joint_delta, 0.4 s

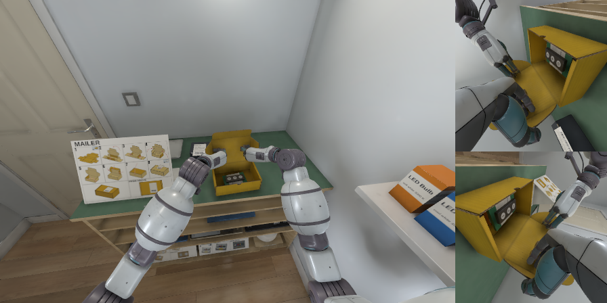R joints 26 14 5 114 45 -61 -102, 751 -258 1040, 91 -19 -36, 18 98 -5, 36, tips 22 25 153, 30 81 155, 6 81 154. L joints 39 14 -36 112 7 -54 -58, 749 -40 1040, 91 20 -36, -19 98 5, 37, tips 22 -25 153, 30 -83 155, 6 -82 155. Torso joints 539. Base. Camera 151 -15 1529, 77 -14 -62, -18 -98 0

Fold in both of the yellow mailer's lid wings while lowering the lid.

R495517503502564492480492t500501500i500492500m500492500 L502517493512546517490491t499498500i500508500m500508500 B500500500
